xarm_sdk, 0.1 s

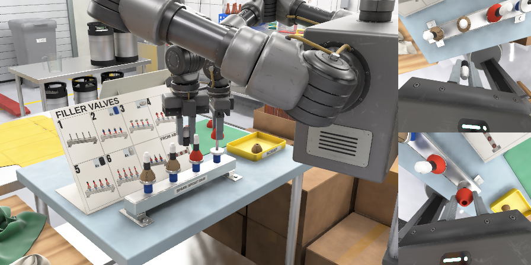R 473 -89 155, 0 -1 -100, 71 -71 1, 36. L 439 122 214, 0 1 -100, -66 -75 -1, 17. Base. Camera -142 911 615, 53 -77 -36, -83 -56 0
right.set_servo_cartesian([473.5, -89.5, 154.6, 179.7, 0.2, 45.1])
right.set_gripper_position(279)
left.set_servo_cartesian([439.0, 121.8, 213.9, -179.7, 0.2, -41.0])
left.set_gripper_position(130)
base.move(0.0, 0.0, 0.0)

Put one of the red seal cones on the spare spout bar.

right.set_servo_cartesian([473.7, -89.5, 145.4, 179.7, 0.2, 45.1])
right.set_gripper_position(199)
left.set_servo_cartesian([439.3, 121.8, 214.1, -179.7, 0.2, -41.0])
left.set_gripper_position(62)
